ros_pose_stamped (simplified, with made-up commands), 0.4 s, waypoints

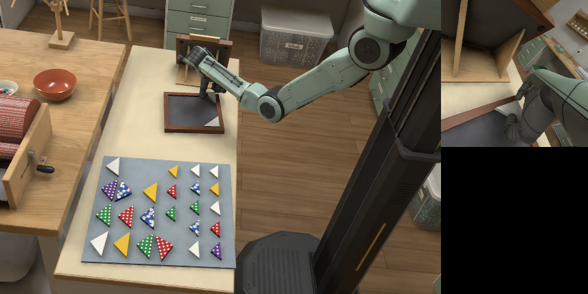R 465 -451 39, 0 0 -100, -68 -73 0, 22, tips 23 27 129, 22 84 131, 8 53 80, -13 49 72. Base. Camera 514 1056 1169, -6 -73 -68, -99 -4 13
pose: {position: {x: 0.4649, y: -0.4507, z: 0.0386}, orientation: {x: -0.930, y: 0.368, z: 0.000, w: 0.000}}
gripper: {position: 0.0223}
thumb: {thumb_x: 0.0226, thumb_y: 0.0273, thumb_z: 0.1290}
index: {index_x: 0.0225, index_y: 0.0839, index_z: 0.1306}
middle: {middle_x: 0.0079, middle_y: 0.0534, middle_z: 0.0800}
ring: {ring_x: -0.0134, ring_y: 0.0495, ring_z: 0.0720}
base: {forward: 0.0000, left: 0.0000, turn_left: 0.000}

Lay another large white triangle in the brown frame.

pose: {position: {x: 0.4638, y: -0.4486, z: 0.0333}, orientation: {x: -0.933, y: 0.360, z: 0.000, w: 0.000}}
gripper: {position: 0.0070}
thumb: {thumb_x: 0.0225, thumb_y: 0.0306, thumb_z: 0.1278}
index: {index_x: 0.0227, index_y: 0.0796, index_z: 0.1293}
middle: {middle_x: 0.0079, middle_y: 0.0534, middle_z: 0.0799}
ring: {ring_x: -0.0134, ring_y: 0.0495, ring_z: 0.0719}
base: {forward: 0.0001, left: 0.0000, turn_left: 0.000}
